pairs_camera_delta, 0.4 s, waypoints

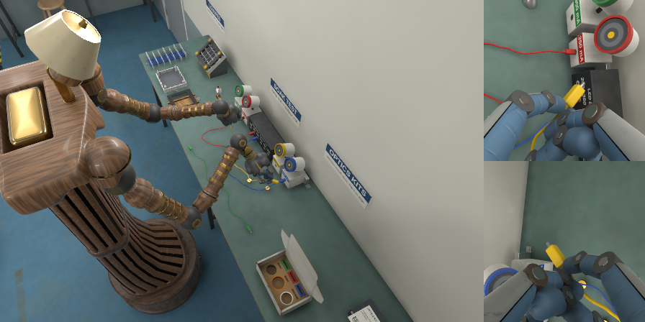R 144 92 1752, 56 64 52, -75 13 65, 0, tips 0 19 152, 11 0 176, 0 -23 109, -10 0 175. L -48 -252 2011, 20 6 98, 27 -96 0, 0, tips 0 -19 149, 10 0 175, 0 24 109, -11 -1 175. Base. Camera 1688, -2 -59 -80

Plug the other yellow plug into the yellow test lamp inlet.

R: position x=+19 y=-1 z=+37 rotation rx=+0.1 ry=-9.2 rz=-13.5 thumb thumb_x=+0 thumb_y=+5 thumb_z=-6 index index_x=-8 index_y=+0 index_z=-5 middle middle_x=+0 middle_y=-2 middle_z=+4 ring ring_x=+9 ring_y=+0 ring_z=-6 | L: position x=+42 y=+47 z=+1 rotation rx=+1.6 ry=+10.6 rz=+12.9 thumb thumb_x=+0 thumb_y=-5 thumb_z=-5 index index_x=-7 index_y=+0 index_z=-5 middle middle_x=+0 middle_y=+1 middle_z=+4 ring ring_x=+9 ring_y=+0 ring_z=-6 | base forward=+0 left=+0 turn_left=+0.0
